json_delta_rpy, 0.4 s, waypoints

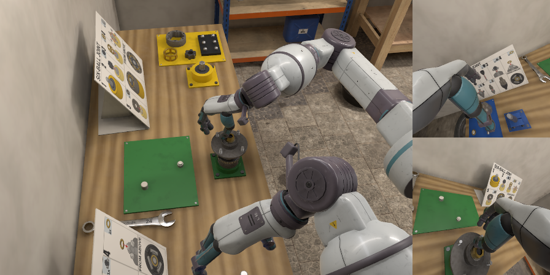R 577 -549 962, 2 -2 -100, 67 -74 3, 33, tips 25 33 153, 34 86 155, 9 86 155. L 706 -56 1178, 0 0 -100, -100 0 0, 119, tips 21 14 152, 30 -130 154, 6 -130 154. Base. Camera 857 223 1876, -20 -62 -76, -96 30 1

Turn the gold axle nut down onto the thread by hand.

{"right": {"position": {"x": -28.8, "y": 4.5, "z": -0.3}, "rotation": {"roll": -0.1, "pitch": -0.3, "yaw": 0.1}, "grip": 0.28, "thumb": {"thumb_x": -6.3, "thumb_y": -1.9, "thumb_z": 0.3}, "index": {"index_x": 0.1, "index_y": 0.3, "index_z": 0.0}, "middle": {"middle_x": -0.1, "middle_y": 0.9, "middle_z": 0.0}}, "left": {"position": {"x": -0.9, "y": -0.6, "z": 0.5}}, "base": {"forward": -0.2, "left": -0.1, "turn_left": 0.0}}
